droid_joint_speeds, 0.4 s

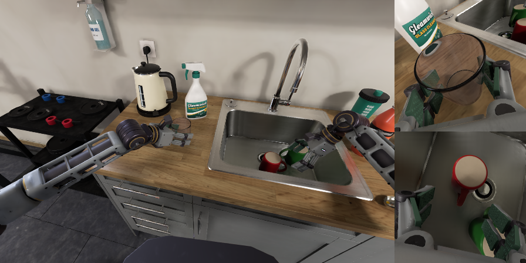R joints 40 50 -34 81 -98 88 -68, 627 -349 120, 6 42 -90, 99 -13 0, 94. L joints 31 54 -42 118 -132 43 15, 626 137 207, 67 -51 -54, -60 -80 0, 75. Torso joints 332. Camera 110 9 684, 75 9 -66, 12 -99 0

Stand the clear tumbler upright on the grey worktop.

[0.00, -0.01, -0.01, -0.03, -0.01, -0.01, -0.02, 0.52, 0.01, 0.00, 0.00, 0.01, 0.00, 0.03, 0.00, 0.12, 0.000]
